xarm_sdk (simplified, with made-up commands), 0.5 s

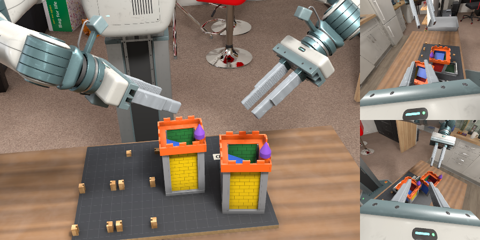R 673 93 317, -41 69 -59, 86 51 0, 60. L 652 281 268, 29 -76 -58, -93 -36 1, 30. Camera 1378 104 753, -82 2 -57, 6 100 -5
right.set_servo_cartesian([673.5, 93.0, 316.6, -179.9, -53.7, 120.6])
right.set_gripper_position(398)
left.set_servo_cartesian([652.4, 280.6, 267.7, 179.4, -54.8, -68.2])
left.set_gripper_position(198)

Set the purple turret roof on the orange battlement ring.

right.set_servo_cartesian([675.4, 90.6, 321.1, -179.9, -53.8, 120.7])
left.set_servo_cartesian([652.7, 280.5, 268.2, 179.4, -54.8, -68.1])
